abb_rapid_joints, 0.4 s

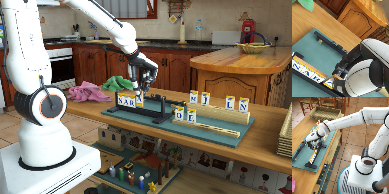R joints 6 -10 131 3 26 -20, 545 -15 123, 1 0 -100, 100 0 1, 3, tips 21 54 177, 34 79 178, 9 78 178, -14 60 80, -31 60 72. Torso joints 395. Camera -351 -650 425, 79 54 -29, 56 -83 -1
MoveAbsJ [6.0,-9.7,130.6,3.3,25.6,-20.5], vmax, fine, tool0;
g_MoveTo 3.4;
Set_thumb [21.4,53.7,176.8];
Set_index [33.5,78.8,178.1];
Set_middle [9.2,78.1,178.2];
Set_ring [-14.0,60.1,79.7];
Set_little [-31.2,59.6,71.9];
Set_torso [394.8];

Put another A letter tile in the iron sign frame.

MoveAbsJ [6.0,-9.2,132.9,8.3,21.3,-24.0], vmax, fine, tool0;
g_MoveTo 0.0;
Set_thumb [22.0,64.5,173.9];
Set_index [32.7,74.3,176.2];
Set_middle [8.7,72.4,176.3];
Set_ring [-14.2,60.4,79.5];
Set_little [-30.7,59.6,71.7];
